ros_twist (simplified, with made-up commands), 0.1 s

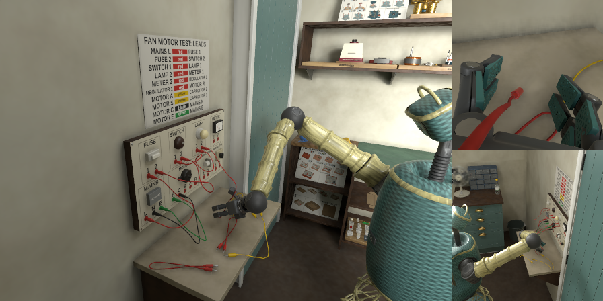R 792 -105 832, 64 -52 -56, -70 -70 -15, 76. Base. Camera 617 921 1500, 15 -93 -34, -99 -17 2

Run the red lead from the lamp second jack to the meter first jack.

twist: {linear: {x: -0.033, y: -0.033, z: 0.016}, angular: {x: 0.31, y: -0.37, z: 0.00}}
gripper: {position: 0.076}
cmd_vel: {linear: {x: 0.000, y: 0.000}, angular: {z: 0.00}}
